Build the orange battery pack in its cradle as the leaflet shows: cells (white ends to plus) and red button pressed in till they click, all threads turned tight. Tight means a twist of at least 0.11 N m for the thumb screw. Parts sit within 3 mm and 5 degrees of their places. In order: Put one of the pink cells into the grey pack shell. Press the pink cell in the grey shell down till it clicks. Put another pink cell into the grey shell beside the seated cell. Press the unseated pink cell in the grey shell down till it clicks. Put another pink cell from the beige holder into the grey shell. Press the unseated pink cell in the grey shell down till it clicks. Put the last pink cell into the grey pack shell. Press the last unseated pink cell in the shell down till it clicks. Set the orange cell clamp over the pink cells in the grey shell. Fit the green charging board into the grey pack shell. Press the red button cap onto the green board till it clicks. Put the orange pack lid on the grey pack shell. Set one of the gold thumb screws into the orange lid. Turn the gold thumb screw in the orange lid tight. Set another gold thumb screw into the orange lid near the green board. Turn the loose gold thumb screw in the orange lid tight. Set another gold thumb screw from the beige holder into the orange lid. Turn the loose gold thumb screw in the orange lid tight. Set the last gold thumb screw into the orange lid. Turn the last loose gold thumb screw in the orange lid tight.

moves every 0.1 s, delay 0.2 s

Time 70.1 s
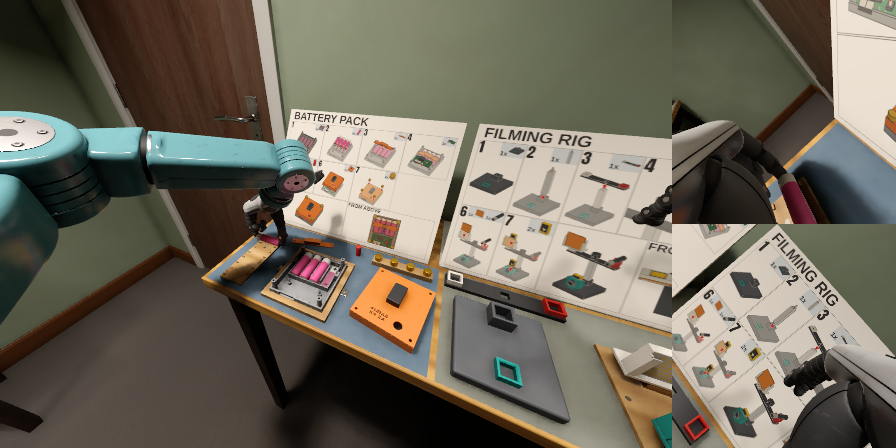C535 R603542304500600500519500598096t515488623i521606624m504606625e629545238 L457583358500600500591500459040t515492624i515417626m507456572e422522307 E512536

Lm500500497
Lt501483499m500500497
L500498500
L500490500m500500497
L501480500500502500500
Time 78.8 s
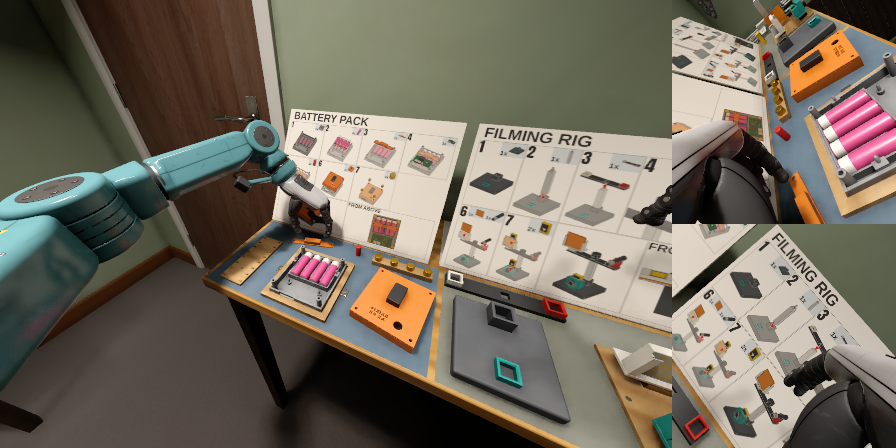C535 R603542303500600500519500598096t515488623i521606624m504606625e629545238 L484581358500600500402500518034t516487624i515419626m506456574e421538309 E512536

L500510500
hold
L500502500
Lt499498500i500503499
L500501500500500501500t499495500i500505499
Li500505500
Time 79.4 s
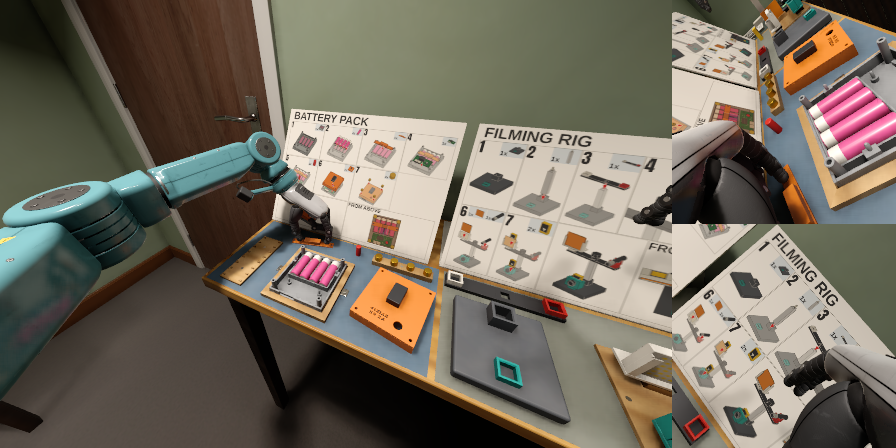C535 R603542303500600500519500598096t515488623i521606624m504606625e629545238 L484585358500600500402500518034t516487624i515419626m506456574e420541309 E512536

Li500505500
Lt500501500i500504500
Li500505500
Li500505500
Li500505500
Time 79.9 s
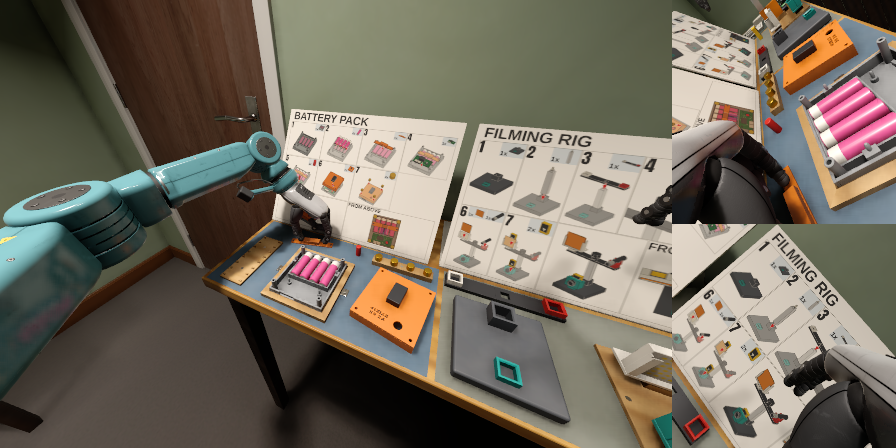C535 R603542303500600500519500598096t515488623i521606624m504606625e629545238 L484585358500600500402500518028t515484624i515425625m506456574e420541309 E512536

Li500505500
Li500505500
Li500505500
Li500505500
Li500506500
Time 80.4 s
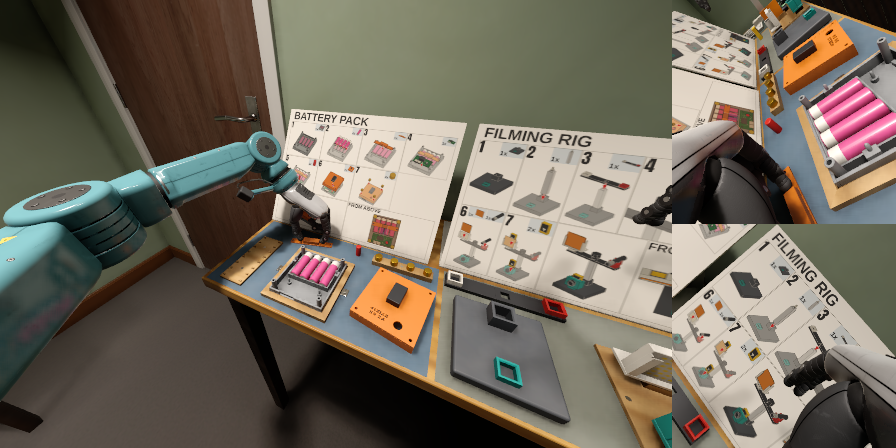C535 R603542303500600500519500598096t515488623i521606624m504606625e629545238 L484585358500600500402500518027t515485624i515430625m506456574e420541309 E512536

Lt501497500i501502499
Lt501493500i501505499m500500499
Lt501488499i501508498m500500497
Lt501487499i501509498
Lt501487498i502511497m500500497
Lm500500497
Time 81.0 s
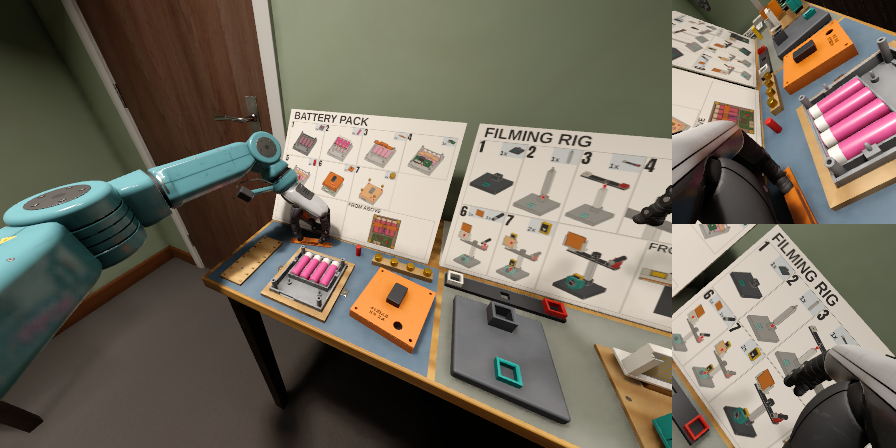C535 R603542303500600500519500598096t515488623i521606624m504606625e629545238 L484585358500600500402500518025t515485624i515434625m507456573e420541309 E512536

Lm500500497
Lm500500497
hold
L500497500500499500500m500500497
L500489500500496500500
L500480500500488500500e487486495
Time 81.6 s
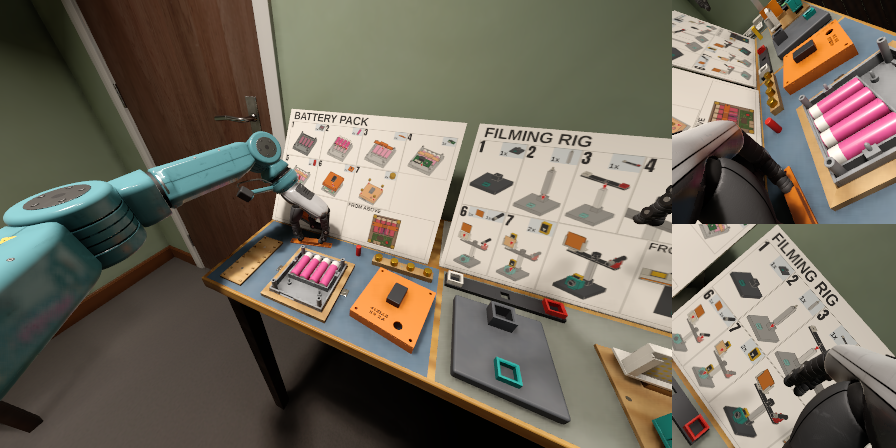C535 R603542303500600500519500598096t515488623i521606624m504606625e629545238 L484585358500600500402500518024t515484624i516434625m507456568e420541309 E512536

L500476500500475500500m500500497
L500477499500466500500
L500479498501462500500
L501480496501462499500e478475487
L501481493500462499500
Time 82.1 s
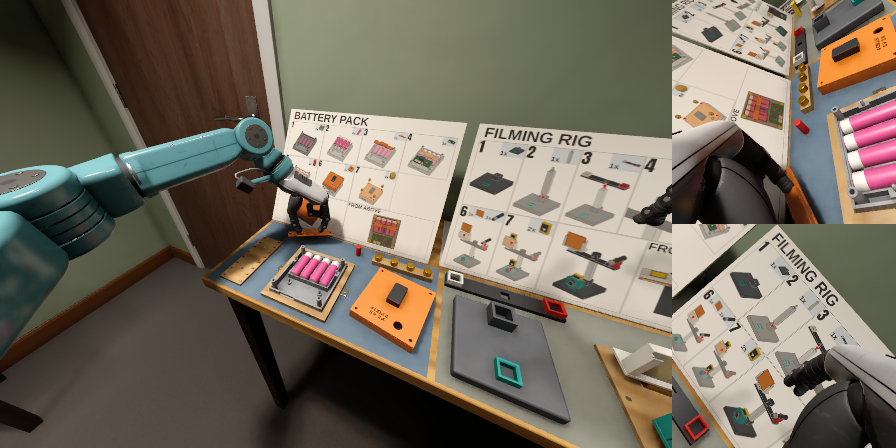C535 R603542303500600500519500598096t515488623i521606624m504606625e629545238 L484576358499600500401499486024t515484624i516434625m507456564e412534306 E512536

L501483491499461499500
L502486490500461499500
L502489488500461500500
L502491485500461500500e512475496
L503493482500461500500e517475498
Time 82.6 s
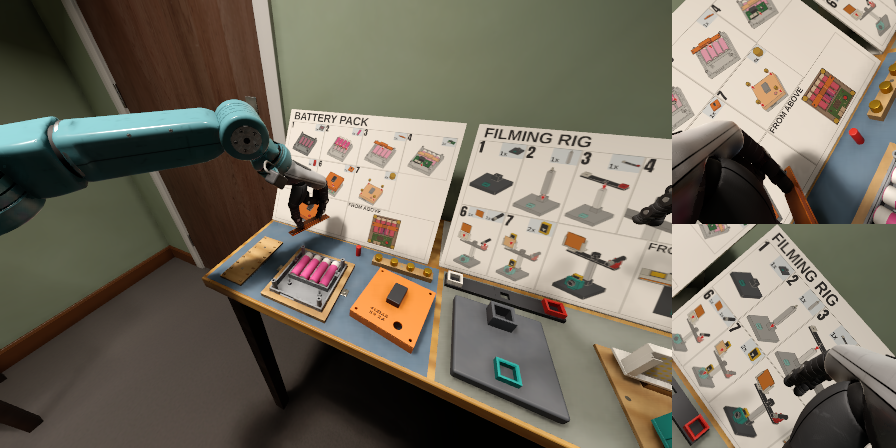C535 R603542304500600500519500598096t515488623i521606624m504606625e629545238 L485567355500600500433500426024t515484624i516434625m507456563e406521300 E512536

L503496480500461500500e522478500
L503498478500461500500e527481502
L503502479500461500500e531484503
L503505481500461500500e534488504
L503508482499461500500e536491504
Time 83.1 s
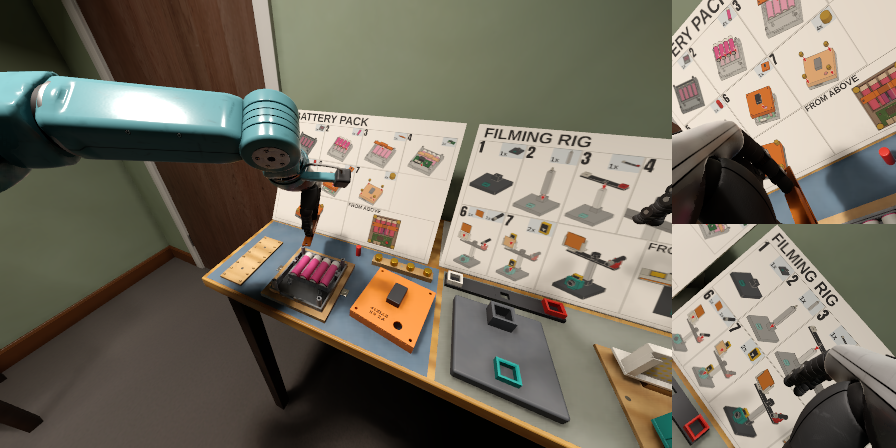C535 R603542304500600500519500598096t515488623i521606624m504606625e629545238 L486564345500600500497500400024t515484624i516434625m507456563e415510300 E512536

L503510485499461500500e538496505
L502512488500461500500e537500505
L501515490500462500500e536501503
L501517493500463500500e534501501
L501517496500470500500e527505502
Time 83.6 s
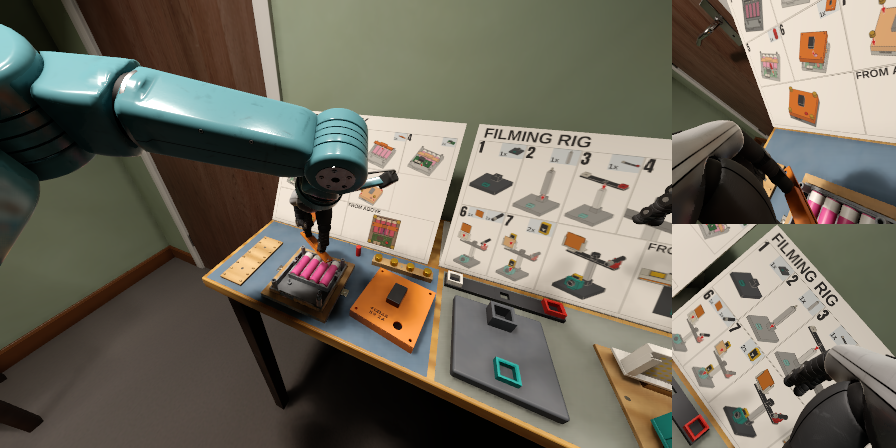C535 R603542304500600500519500598096t515488623i521606624m504606625e629545238 L487568337500600500557500418024t515484624i516434625m507456563e433506302 E512536

L501515498500480500500e517508503
L500511500500489500500
L500505501500495500500
hold
hold
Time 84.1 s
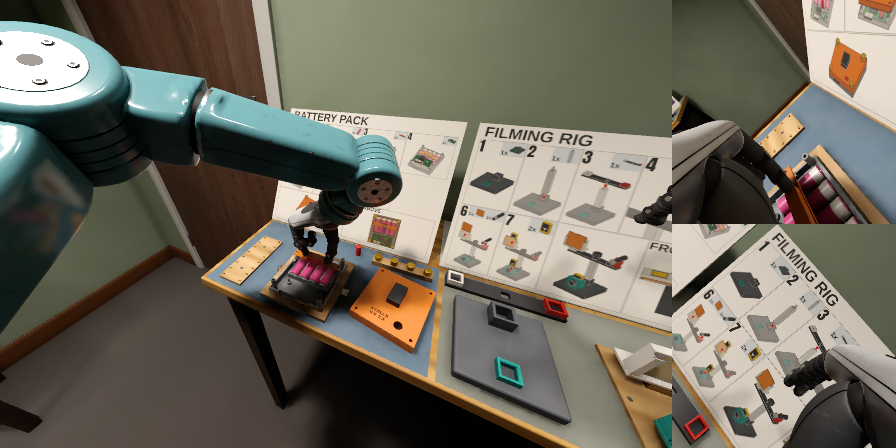C535 R603541303500600500519500598096t515488623i521606624m504606625e629544238 L488576334500600500591500458024t515484624i516434625m507456563e445508303 E512536

hold
L498500500499500500500
L496500500
L497500500500499500500
hold
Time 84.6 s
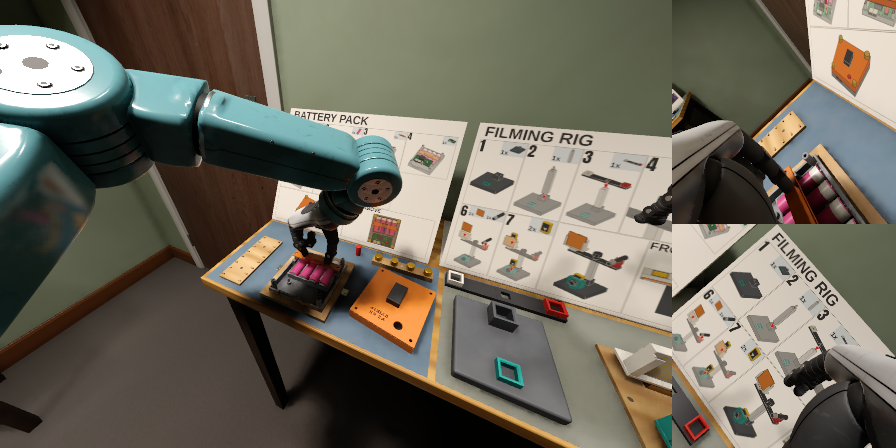C535 R603541303500600500519500598096t515488623i521606624m504606625e628545238 L487576334500600500592500460024t515484624i516434625m507456563e445508303 E512536

hold
hold
L500501501
L500503501
L500504500
L500504499
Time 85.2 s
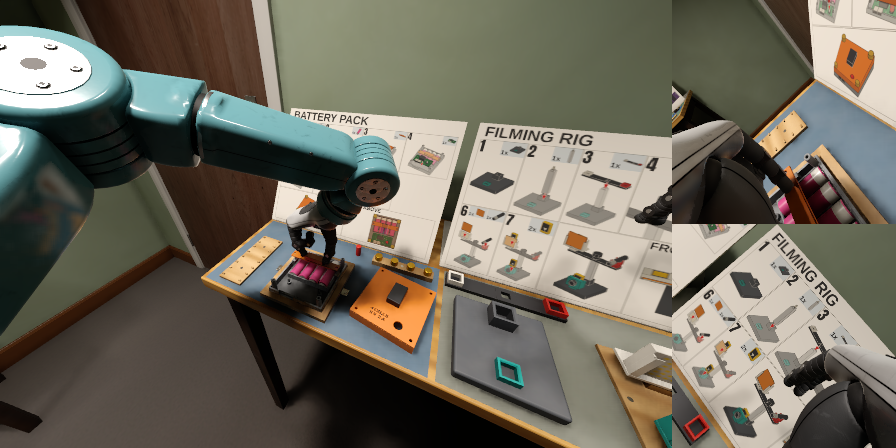C535 R603541303500600500519500598096t515488623i521606624m504606625e629545238 L487576334500600500592500461024t515484624i516434625m507456563e444508303 E512536

L500504500
L500504500
L500504500
L500504500
L500504500
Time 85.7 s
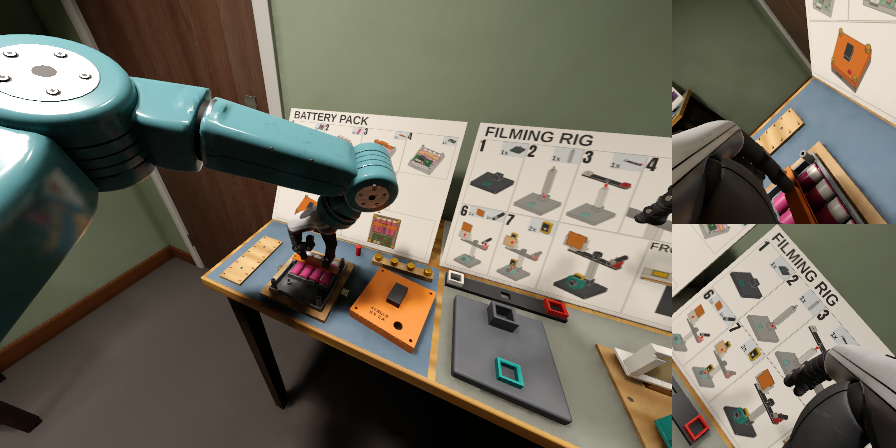C535 R603541303500600500519500598096t515488623i521606624m504606625e629545238 L486578334500600500592500461024t515484624i516434625m507456563e444509304 E512536

L500504500
L500503500t502488499i501510498m500499499
hold
L500500500
hold
hold
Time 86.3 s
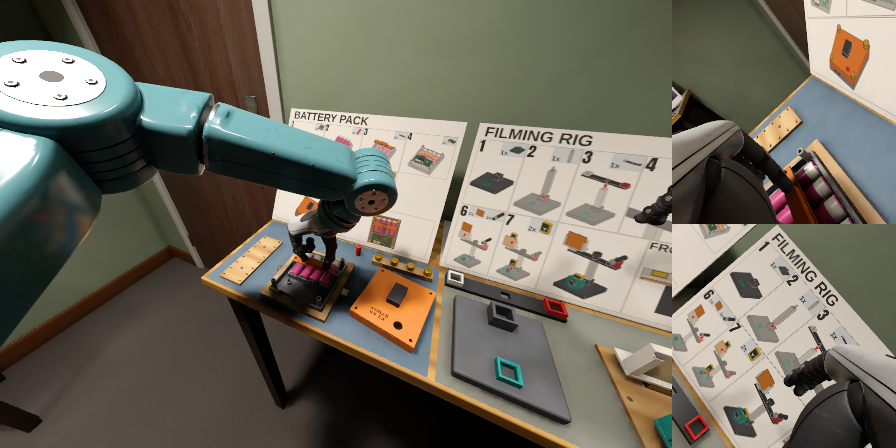C535 R603541303500600500519500598096t515488623i521606624m504606625e629545238 L487579334500600500592500460024t515483624i516433626m507455562e444510304 E512536

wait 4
Ri498500500m500487500
Ri496500500m500461491
Ri495500500m501443468
Rm502453453
Ri498500500m502476459
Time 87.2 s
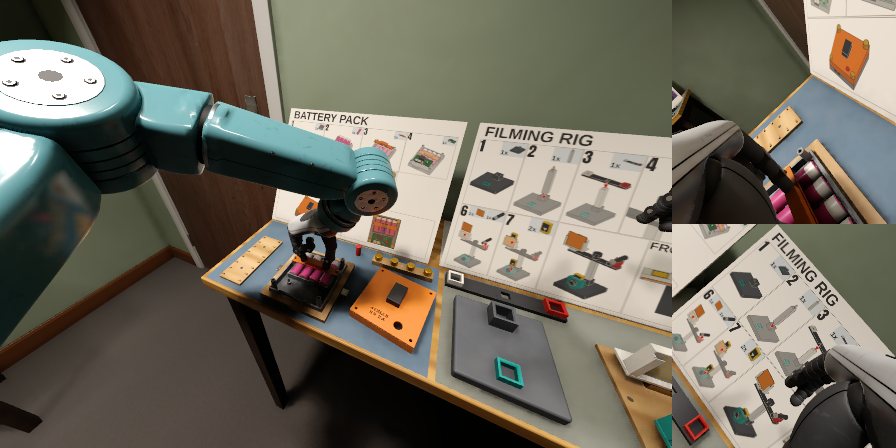C535 R603541303500600500519500598089t515488623i518605624m504580622e629545238 L487579334500600500592500460024t516483625i516433626m507455562e444510304 E512536

hold
hold
hold
R501499501500499500500t500504501i499496501 Lt501493499i501507498
R501498502500498500500t500510501i499490501e501496498 Lt500499500i500501500
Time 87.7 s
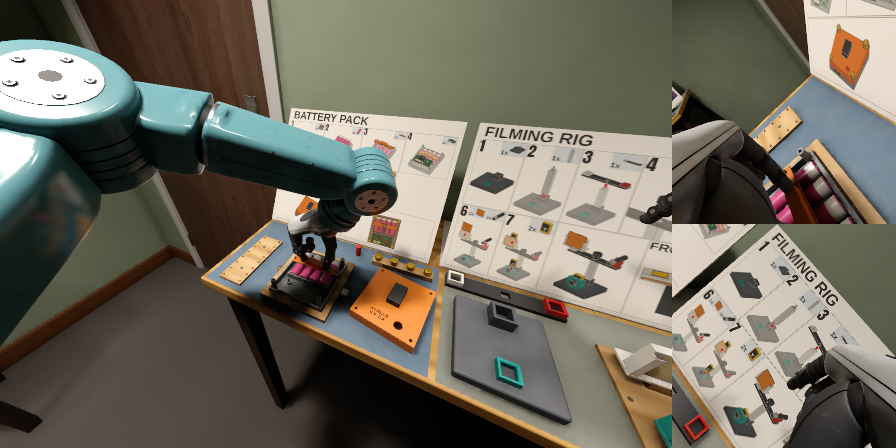C535 R603541303500600500519500598072t515488623i516605624m506544575e629545238 L487579334500600500592500460024t516483625i516433626m507455562e444510304 E512536

R502496504500496500500t500512501i500489501e501494498 Lt500501500i500499500
R502495504500495500500t500513500i500487500e501494498 Lt500501500i500498500
R503495505500494500500t500512500i500487500e500494500 Lt500502500i500498500
R504494506500494500500t500513500i500487500e500495500 Lt500502500i500497500
R504493507500493500500t500514500i500487500e499494502 Lt500505500i500491500m500501503
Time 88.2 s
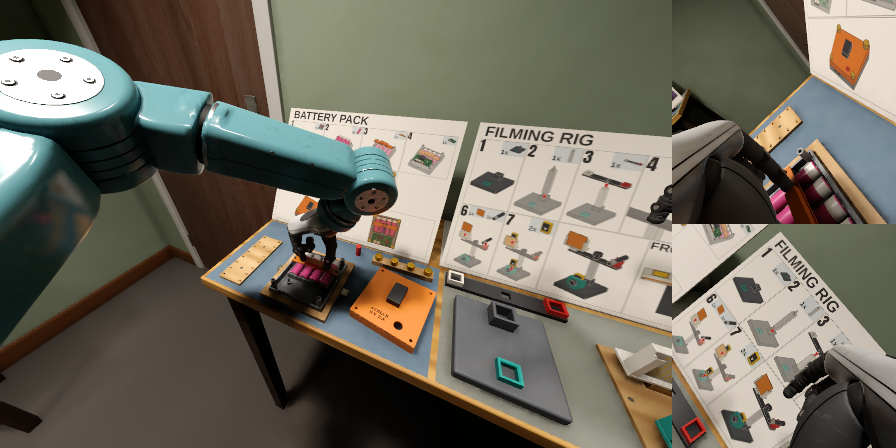C535 R604540304500600500514500599053t515500624i515593625m506544575e629542237 L487579334500600500592500461027t515485625i516432626m507455562e444510304 E512536

R504492508500492500500t500512500i500489500e498494505 L500499500t500503500i500489500m500502507
R505491509500490500500t500509500i500495500e497495508 L500490500500503500500t500499500i500490500m500502508
R506490510500489500500t500502500i500496500e497495508 L498478500500507500500t500496500i500497500m500501507
R506489510501489500500t500502500e496494510 L490464498500517500500t500495500i500501500m500500505
R505489510501489500500i500497500 L479455495500528500500i500503500
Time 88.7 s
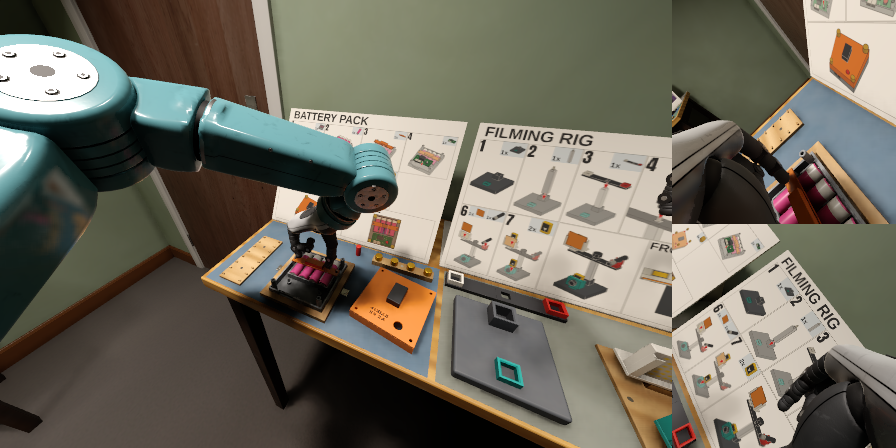C535 R606536308500600500500500600026t515518624i515575625m506543575e628540239 L487578334500600500591500459034t515489625i516421626m507457568e444509304 E512536

R505489509500490500500t500510498i501489498m500500497 L465456492500534500500m500499502
R505490509500491500500t500502500i500498500m500500499 L454462490499535500500
R505491509500491500500t500499500i500502500m500500501 L448467488499535500500
R504492508500492499500m500500502 L446469487499535500500
R503493506500493499500 L446469487500534500500e421531463
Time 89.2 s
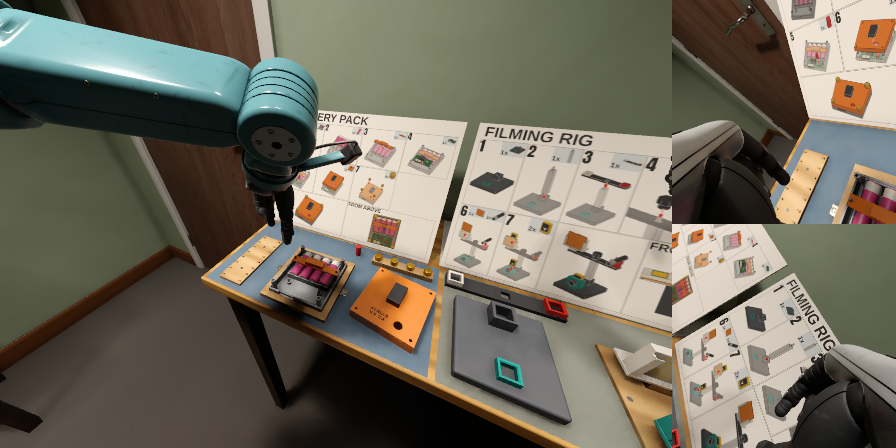C535 R610530314499600500479500598016t515524624i516568625m506543573e625536245 L470556331500600500557500418029t515484625i516423626m507456574e418500295 E512536

R503495505500494500500e497492504 L446470488500534500500e431546465
R503496505500495500500e498491501 L447472489499532500500e445547465
R503496504500496500500e499492501 L451475490499529501500e460537467
R502496503500497500500 L463480492500522501500e476526476
R502498502500498500500 L476487494500515501500e487518487
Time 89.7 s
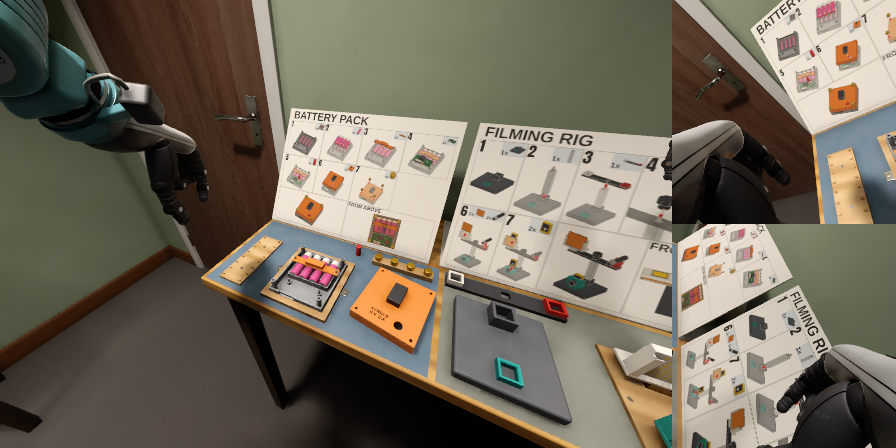C535 R611527317500600500468500595022t515521624i515572625m506543575e623532249 L443540324501600500499500400029t515484625i516423626m507456574e380516276 E512536

L488494498499508501500
hold
R500500500 L500500500
hold
hold
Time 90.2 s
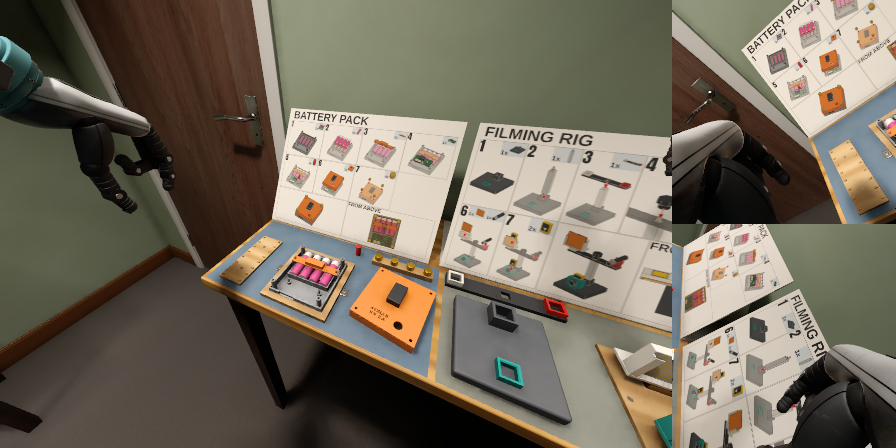C535 R612526318500600500465500594022t515521624i515572625m506543575e622531250 L434535322500600500480500402029t515484625i516423626m507456574e373524269 E512536

B500497500
B501488499
B501475499
B501462499
B502452498
B502444497
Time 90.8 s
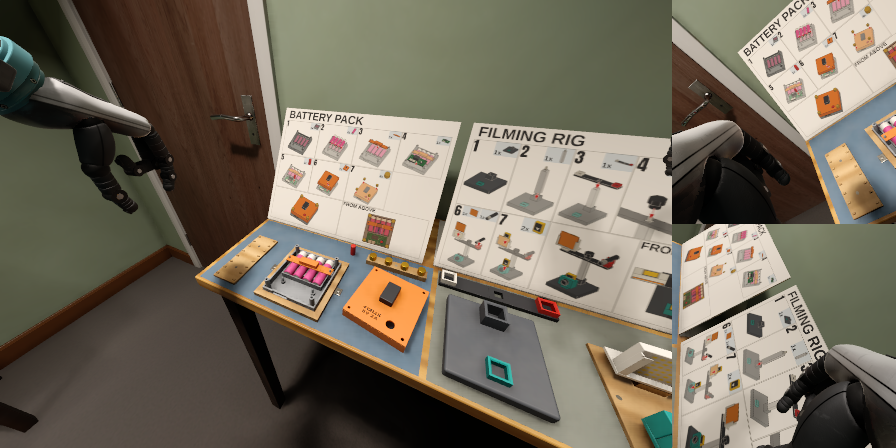C535 R612526318500600500466500594022t515521624i515572625m506543575e623531249 L434535322500600500480500402029t515484625i516423626m507456574e374524269 E512536

B503439497
B503437498
B502438498
B502443498
B502450498
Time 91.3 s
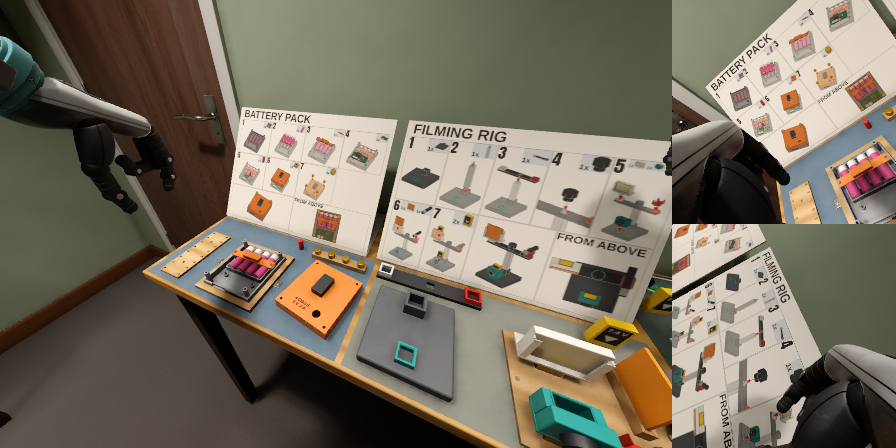C535 R612526318500600500466500594022t515521624i515572625m506543575e622531250 L434535322500600500480500402029t515484625i516423626m507456574e373524269 E512536

B502459498
B501470498
B501483499
hold
hold
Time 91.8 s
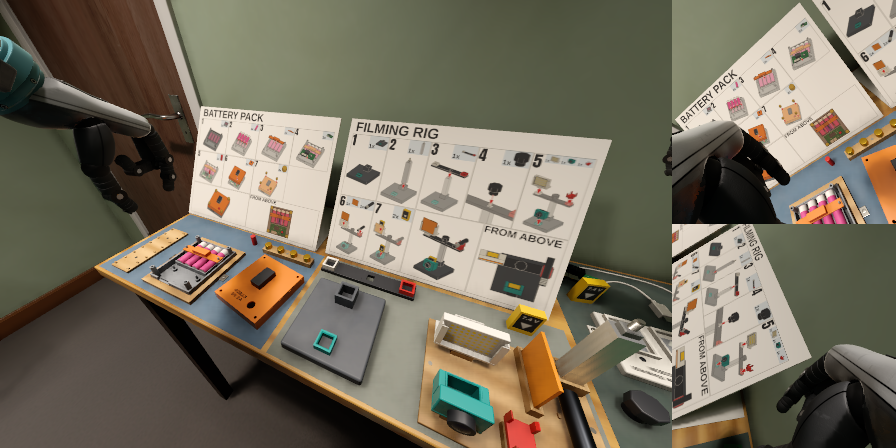C535 R612526318499600500466500594022t515521624i515572625m506543575e622531250 L434535322500600500480500402029t515484625i516423626m507456574e373524269 E511536

hold
hold
hold
hold
E499500
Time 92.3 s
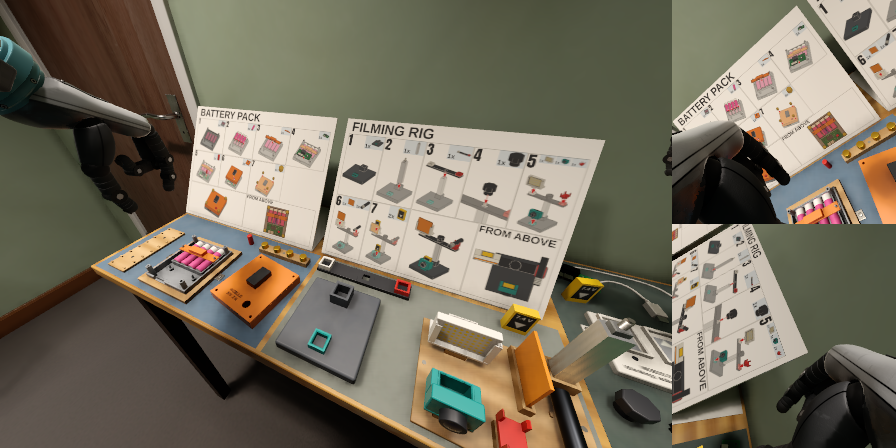C535 R612526318500600500466500594022t515521624i515572625m506543575e622531250 L434535322500600500480500402029t515484625i516423626m507456574e373524269 E512536

E487499
E461499
E427498
E395498
E375497
E370497
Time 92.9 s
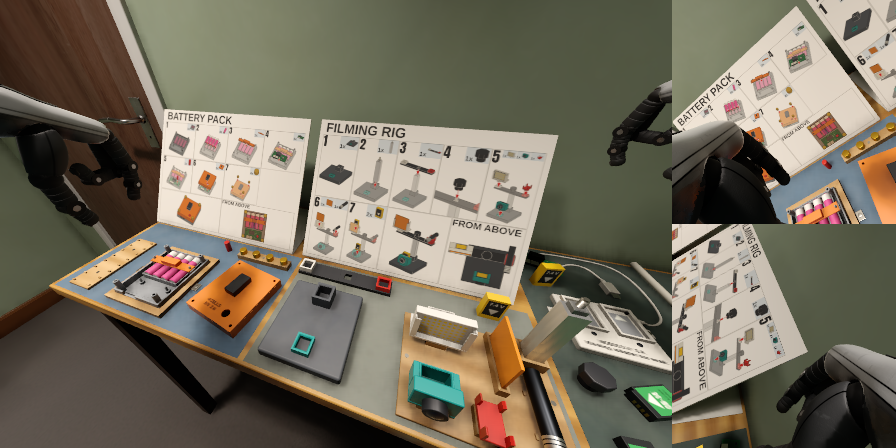C535 R599526332500600500453500588022t515521624i515572625m506543575e619531266 L422535312500600500494500400029t515484625i516423626m507456574e369524251 E504535

E380497
E405498
E441499
hold
hold
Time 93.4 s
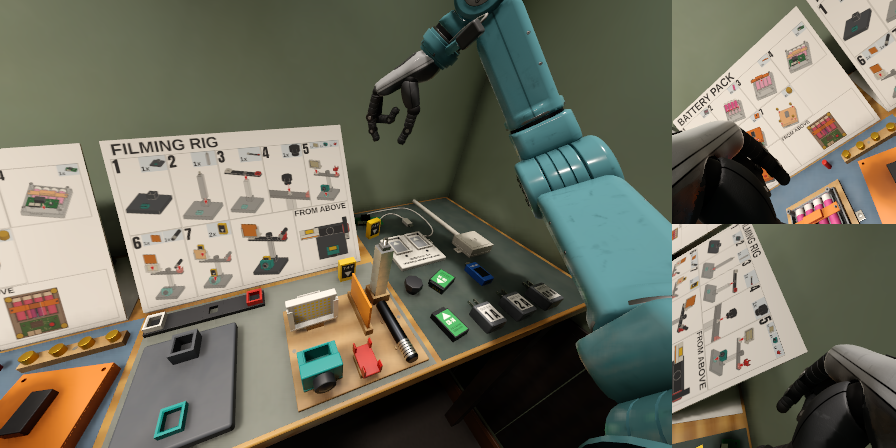C534 R524526370500600500411500547022t515521624i515572625m506543575e578531327 L390536254500600500551500414029t515484625i516423626m507456574e380525174 E469535

hold
hold
hold
hold
R498509504500497500500
R496519508500494500500
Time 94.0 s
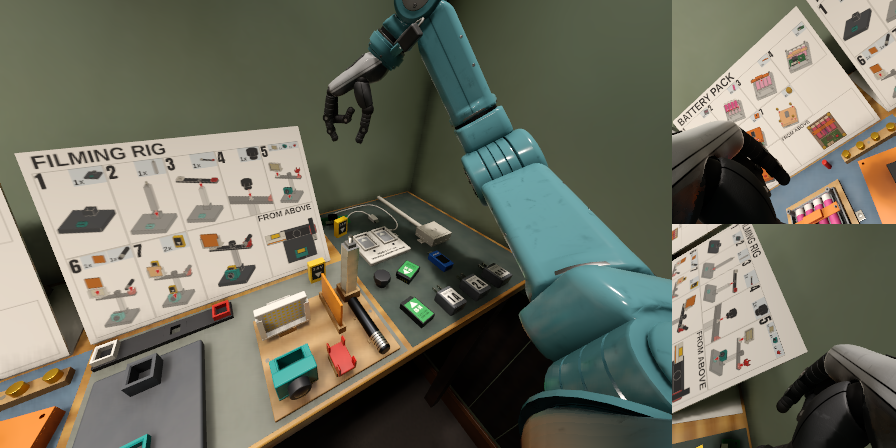C534 R503526373500600500406500533022t515521624i515572625m506543575e563531338 L388536237500600500563500423029t515484625i516423626m507456574e390525157 E461534

R494532514500490500500
R492541518500487500500
R490549522500484500500
R489552523500483500500
R489554521500483500500
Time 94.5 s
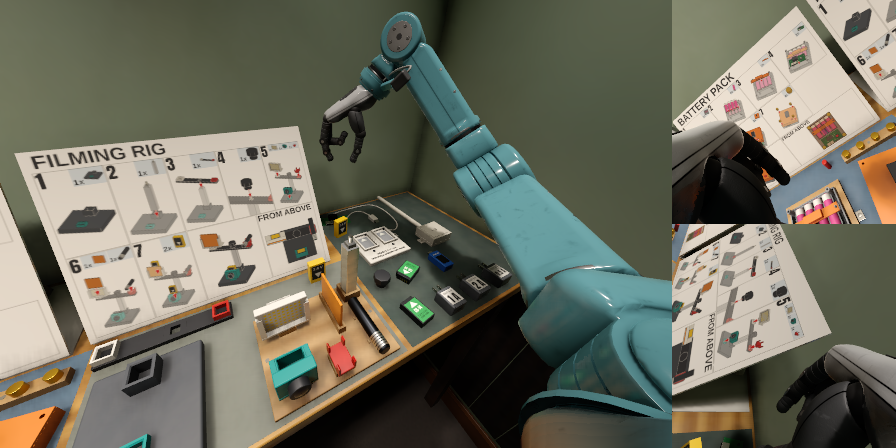C534 R501538378500600499402500520022t515521624i515572625m506543575e562537338 L388536237500600500563500423029t515484625i516423626m507456574e390525157 E461534

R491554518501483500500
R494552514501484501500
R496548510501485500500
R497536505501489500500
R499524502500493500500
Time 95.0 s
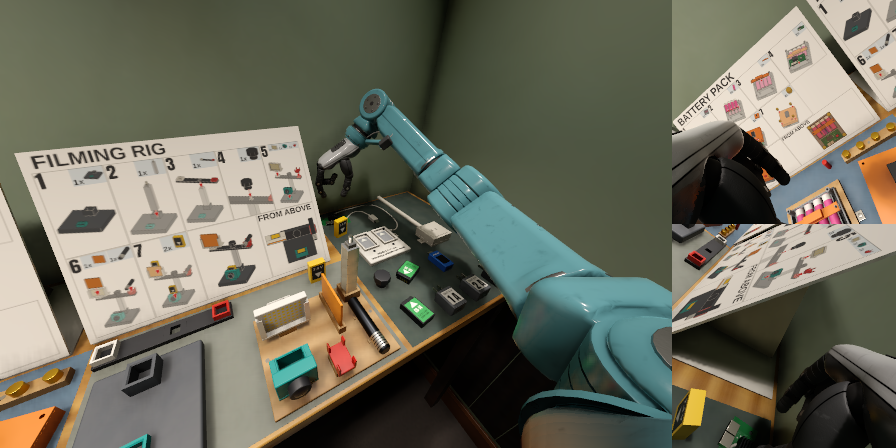C534 R496566388500600499401500489022t515521624i515572625m506543575e554546339 L388536237500600500563500423029t515484625i516423626m507456574e390525157 E461534

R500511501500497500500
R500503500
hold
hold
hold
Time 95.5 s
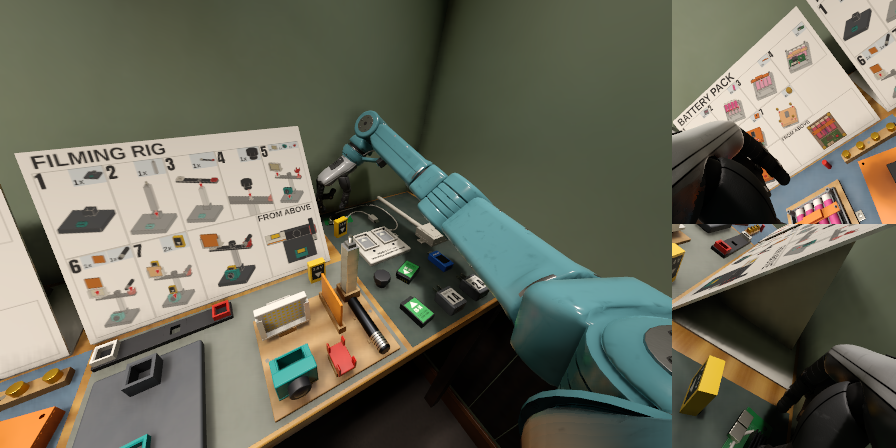C534 R495578389500600500403500478022t515521624i515572625m506543575e550549339 L388536237500600500563500423029t515484625i516423626m507456574e390525157 E461534

R500500500
hold
R503500501502499501500
R508499501506499501500
R514498502511500502500e533507496
R520498502516500504500e543511494
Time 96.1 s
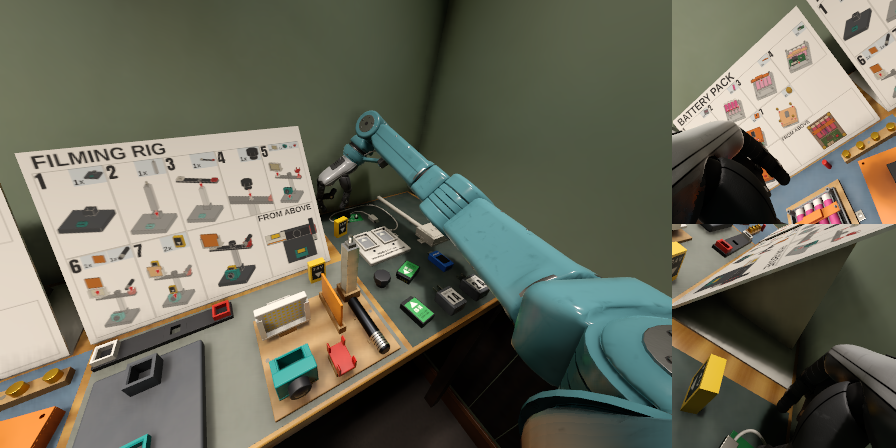C534 R496578390499600502403500477022t515521624i515572625m506543575e551549339 L388536237500600500563500423029t515484625i516423626m507456574e390525157 E461534

R520498502516499504500e541509491
R515498501512499503500
R509499501507499502500
hold
R501500500
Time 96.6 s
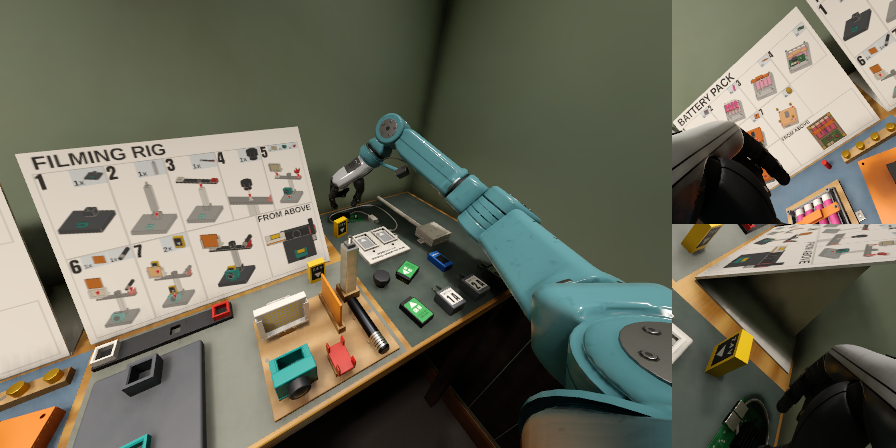C534 R504577392494596526403500476022t515521624i515572625m506543575e569554336 L387536238500600500563500423029t515484625i516423626m507456574e390525157 E461534

hold
hold
R500506501
R499512502
R499516502
R499516501
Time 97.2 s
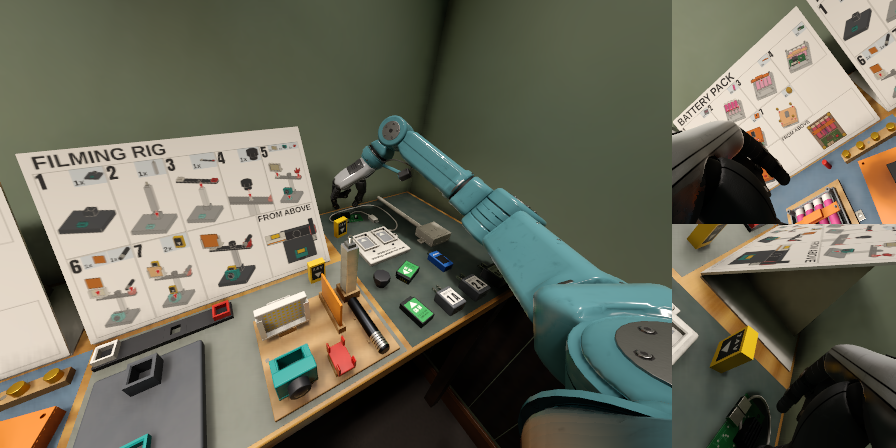C534 R505577392493596527403500476022t515521624i515572625m506543575e571554336 L387536237500600500563500423029t515484625i516423626m507456574e390525157 E461534

R500514500
R500511500
R500506500
hold
hold
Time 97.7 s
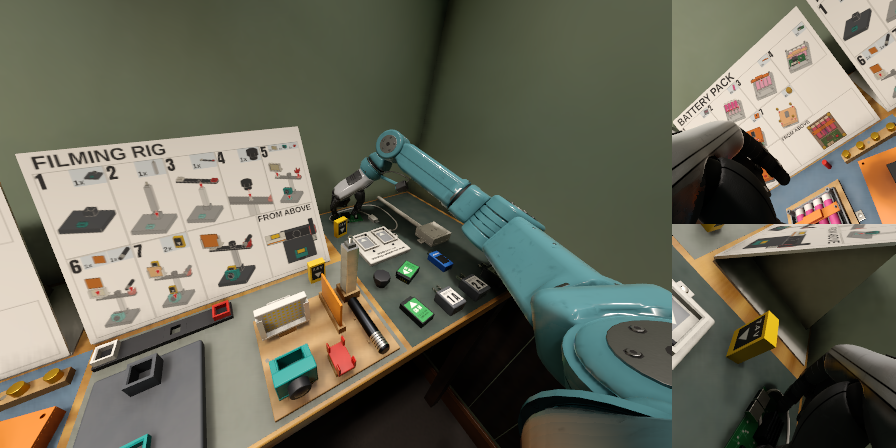C534 R505585392493596527403500476022t515521624i515572625m506543575e571557335 L387536237500600500563500423029t515484625i516423626m507456574e390525157 E461534

Rt500503500i500499500
Rt500505500i500497500
Rt500505500
Rt500504500i500496500
Rt500504500
Ri500497500
Rt500503500i500497500
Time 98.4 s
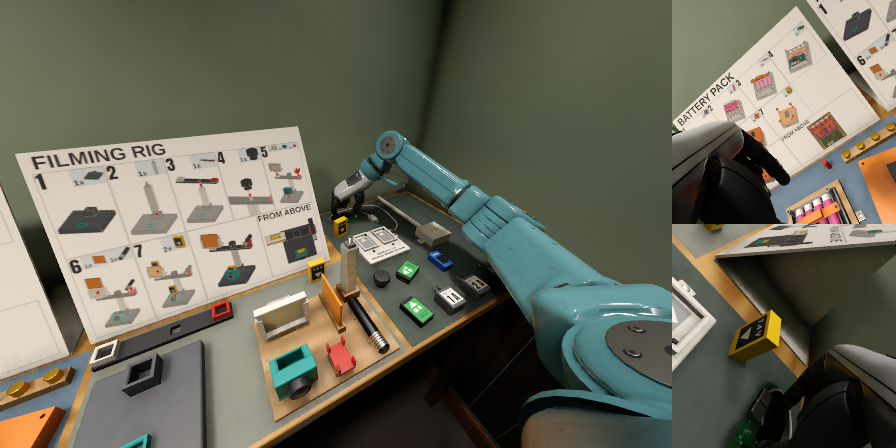C534 R505585392493596527403500476016t515526624i516569625m506543575e572557335 L387536238500600500563500423029t515484625i516423626m507456574e390525157 E461534

Rt500504500i500496500
Rt499500500i499500500
Rt500505499i500496499m500500499
Rt501509497i501491497m500500497
Rt501512497i502488497
Rt501511497m500500497
Rt501512497i502488497m500500497
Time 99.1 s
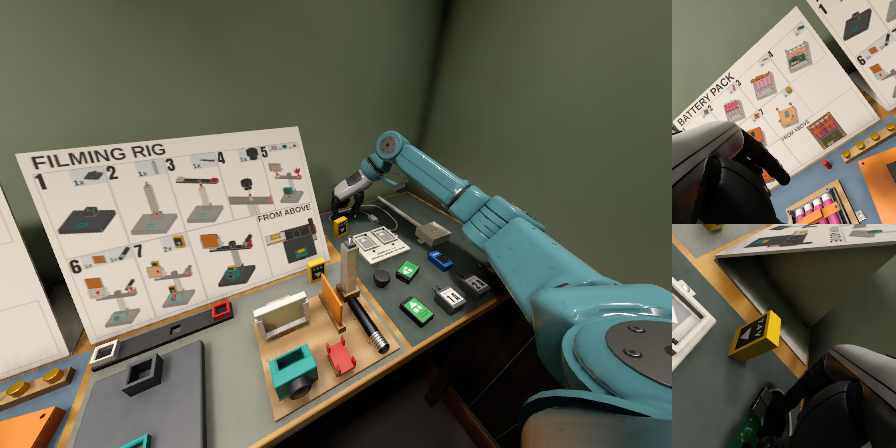C534 R505585392493596527403500476011t515529624i515566625m506543574e572557335 L387536237500600500563500423029t515484625i516423626m507456574e390525157 E461534

Rm500500497
Ri501489497m500500497
hold
Rm500500497
R500494500500501500500
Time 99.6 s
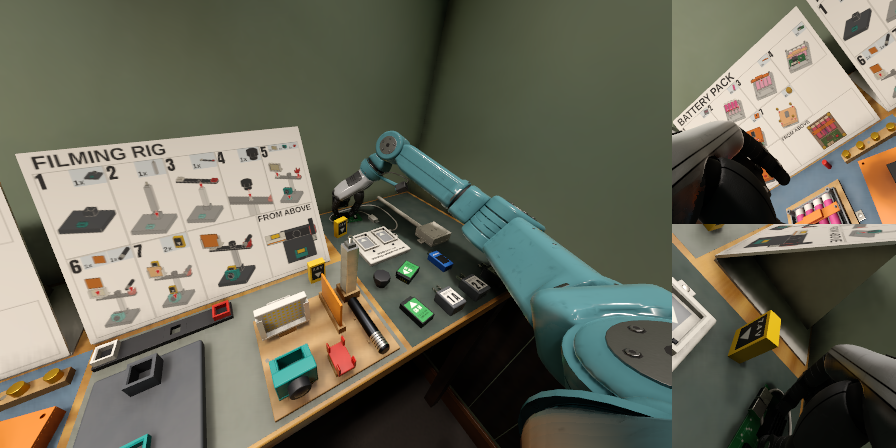C534 R505585392493596527403500476010t515530624i516566625m507544569e572557335 L387536237500600500563500423029t515484625i516423626m507456574e390525157 E461534

R500484500m500500497
R500469500500502500500
R500454500499503500500m500501497
R499443500499504500500
R499438500499504499500
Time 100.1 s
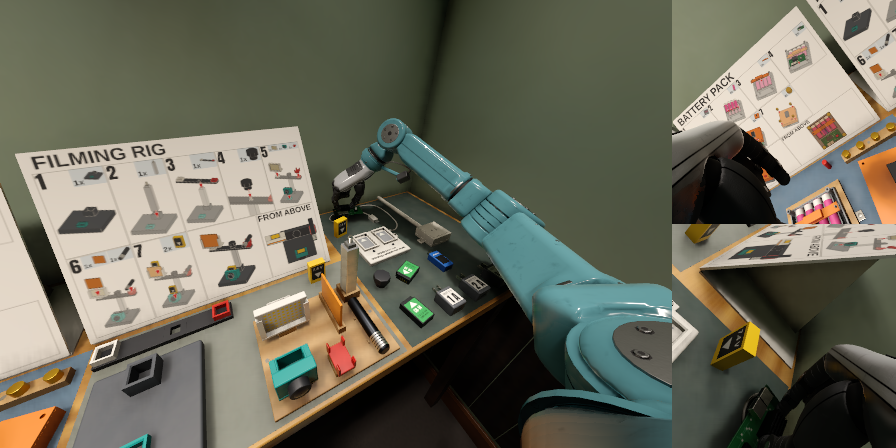C534 R505579392494596527403500477010t515530624i515566625m507544565e571555335 L387536237500600500563500423029t515484625i516423626m507456574e390525157 E461534

R503439493498505499500
R509444482498506500500
R509460467498506500500e516487497
R502481452498505500500e527501493
R488495445498505500500e522506494
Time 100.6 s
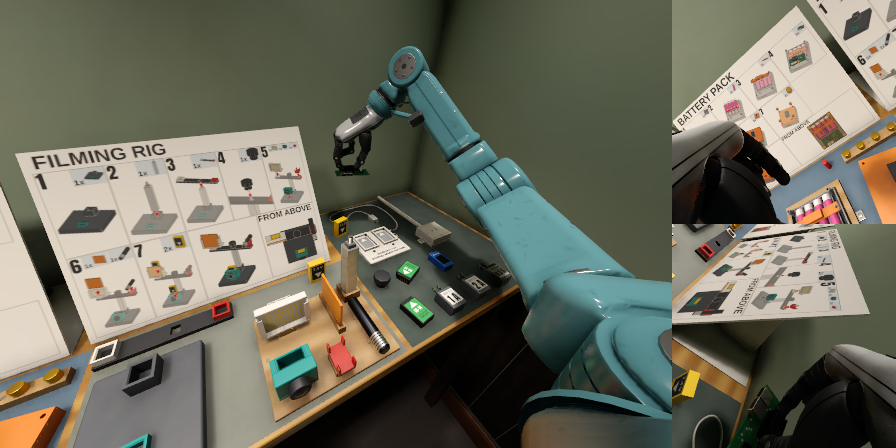C534 R507546387496597524401500487010t515530624i515566625m507545563e565542338 L387536238500600500563500423029t515484625i516423626m507456574e390525157 E461534

R473499445498505500500
R464500446497504500500
R459500448497504500500
R459500449498504500500
R459500449498504500500
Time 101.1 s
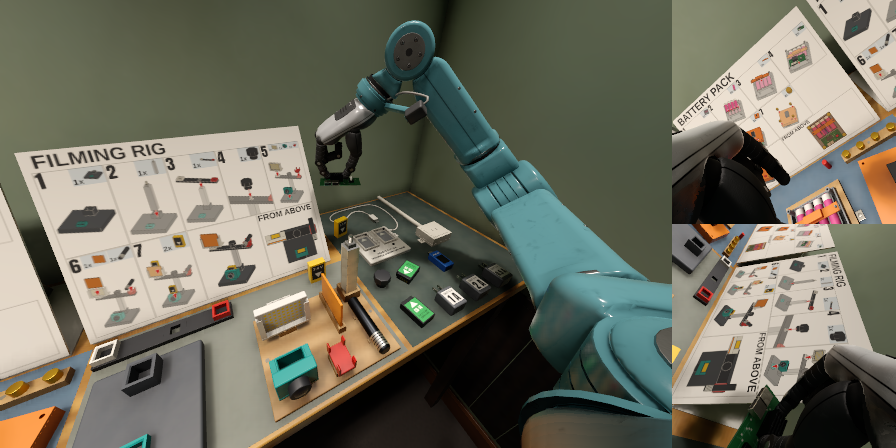C534 R497542359499598522400500496010t515530624i515566625m507545563e572543336 L388535237500600500563500423029t515484625i516423626m507456574e390525157 E461534

R460499449498505500500
R460498449498505501500
R460499450498504501500e458487501
R460499450498504501500
R460499450498505501500
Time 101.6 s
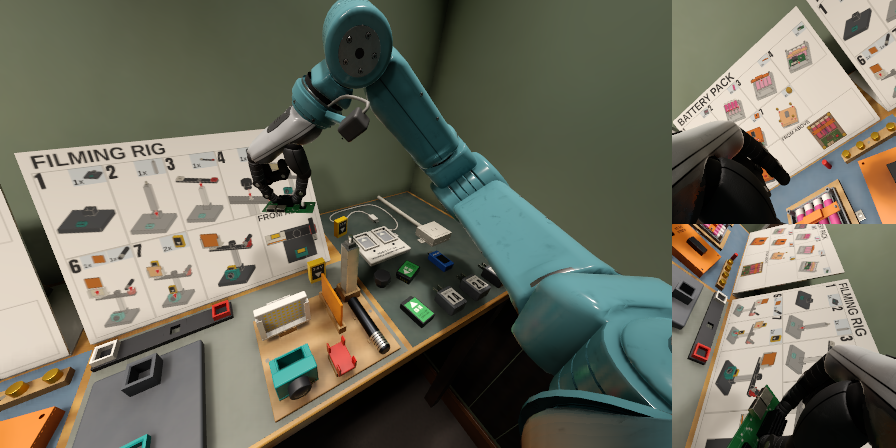C534 R476542332501598519400500505010t515530624i515566625m507545563e554540339 L388535237500600500563500423029t515484625i516423626m507456574e390525157 E461534

R460499449498505500500
R460498449498504500500e453476487
R460498449498504501500e456474483
R462498452498504501500e456478479
R464499454498504501500e457483476
